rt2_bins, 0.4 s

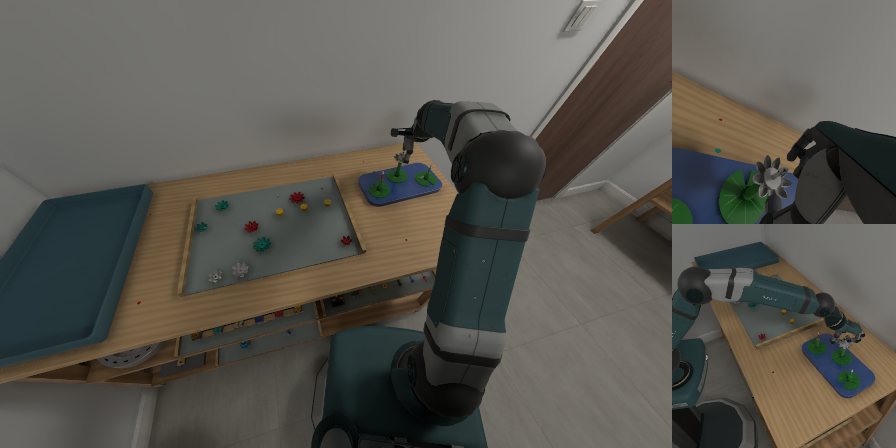R 727 6 115, 0 4 -100, 100 -7 0, 32, tips 16 14 108, 16 79 109, 6 44 74. Camera 14 181 615, 60 6 -80, 10 -99 0

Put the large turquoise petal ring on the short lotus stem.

0 111 149 179 128 128 135 168 128 128 128 128 128 128 128 128 128
